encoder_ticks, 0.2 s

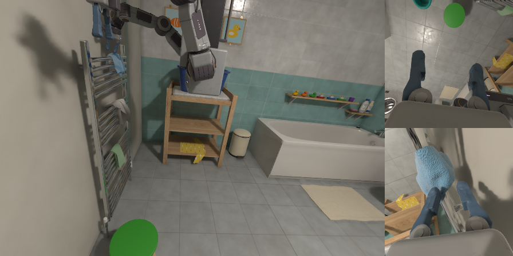R joints 138 2 25 50 58 -63 49, 531 -211 1269, 27 -1 -96, 96 -4 27, 26. L joints 162 8 -41 72 -77 -84 36, 353 369 1323, 0 0 -100, 0 -100 0, 72. Torso joints 578. Base. Camera 151 919 1303, -14 -90 -41, -99 9 12
3615,2070,2331,2612,2710,1326,2608,26,3886,2140,1586,2869,1175,1094,2455,72,578,0,0,2048

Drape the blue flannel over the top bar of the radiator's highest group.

3642,2036,2270,2577,2699,1246,2600,66,3886,2140,1586,2870,1175,1094,2455,72,578,0,0,2048
